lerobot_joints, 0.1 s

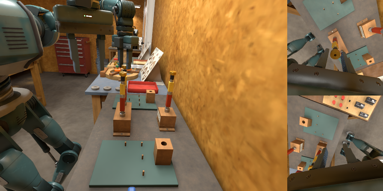R joints 140 49 -125 111 -60 84 110, 402 -229 1118, 0 1 -100, -86 -51 -1, 46. L joints 117 17 -111 87 -64 79 112, 472 42 1064, 0 0 -100, 74 -67 0, 36. Torso joints 412. Base. Camera 507 -587 1203, 8 91 -40, 100 -6 7
{"right_j1.pos": 139.5, "right_j2.pos": 49.0, "right_j3.pos": -125.3, "right_j4.pos": 111.3, "right_j5.pos": -59.8, "right_j6.pos": 84.1, "right_j7.pos": 110.1, "right_grip.pos": 41, "left_j1.pos": 116.6, "left_j2.pos": 16.7, "left_j3.pos": -110.8, "left_j4.pos": 87.5, "left_j5.pos": -63.7, "left_j6.pos": 79.5, "left_j7.pos": 111.6, "left_grip.pos": 33, "t1.pos": 412.4, "forward.pos": 0.0, "left.pos": 0.0, "turn_left.pos": 0.0}

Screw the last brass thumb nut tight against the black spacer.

{"right_j1.pos": 139.5, "right_j2.pos": 49.1, "right_j3.pos": -125.3, "right_j4.pos": 111.3, "right_j5.pos": -59.8, "right_j6.pos": 84.0, "right_j7.pos": 110.1, "right_grip.pos": 41, "left_j1.pos": 118.8, "left_j2.pos": 15.7, "left_j3.pos": -114.0, "left_j4.pos": 87.3, "left_j5.pos": -61.1, "left_j6.pos": 77.4, "left_j7.pos": 137.9, "left_grip.pos": 33, "t1.pos": 412.4, "forward.pos": 0.0, "left.pos": 0.0, "turn_left.pos": 0.0}
